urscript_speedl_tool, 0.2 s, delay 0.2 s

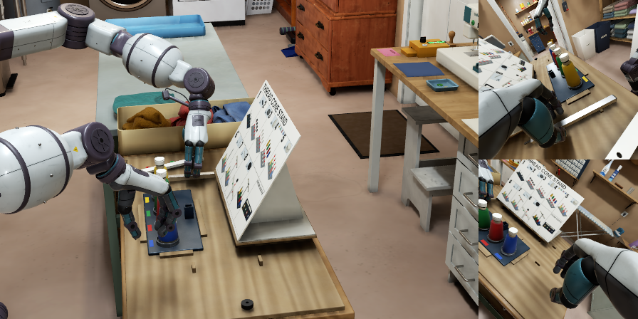R -211 790 1402, 0 100 0, 93 0 36, 33, tips 21 31 153, 33 84 154, 9 85 154. L -159 917 1979, -11 99 -2, -16 0 99, 28, tips 21 -34 153, 34 -82 154, 9 -82 154. Base. Camera 971, -1 41 91, 100 2 0

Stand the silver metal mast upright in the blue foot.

speedl(in_tool([0.000, 0.000, 0.000, 0.00, 0.00, 0.00]), a=5) # right
rq_move(185) # right
set_thumb([0.000, 0.000, 0.000]) # right
set_index([0.000, 0.000, 0.000]) # right
set_middle([0.000, 0.000, 0.000]) # right
speedl(in_tool([-0.001, 0.000, 0.016, 0.01, 0.02, -0.01]), a=5) # left
rq_move(195) # left
set_thumb([0.000, 0.000, 0.000]) # left
set_index([0.000, 0.000, 0.000]) # left
set_middle([0.000, 0.000, 0.000]) # left
set_base([0.000, 0.000, 0.00])
